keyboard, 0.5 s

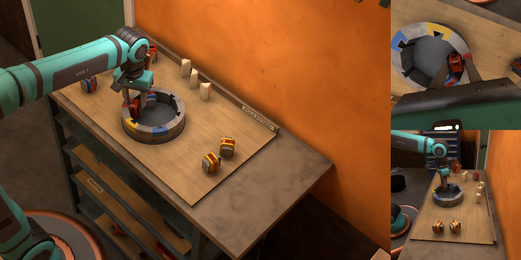R -134 1117 1075, 1 100 0, -97 2 25, 44. Camera 1197, 4 76 65, 100 -5 0

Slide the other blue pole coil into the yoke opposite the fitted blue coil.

> a18 r19 w12 q5
